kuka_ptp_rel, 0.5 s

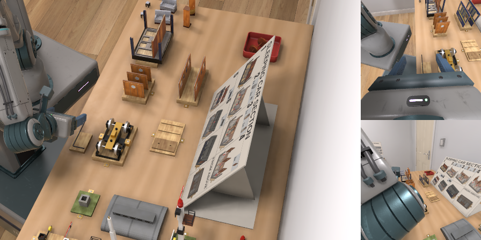R joints 43 19 6 116 26 92 25, 349 -97 129, -25 76 -60, 95 31 0, 80. Torso joints 384. Camera 1103 -671 1190, -36 52 -77, 83 55 -1

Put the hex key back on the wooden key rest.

PTP_REL {A1 0.13, A2 -0.41, A3 -0.14, A4 -1.03, A5 -0.09, A6 1.39, A7 0.41}
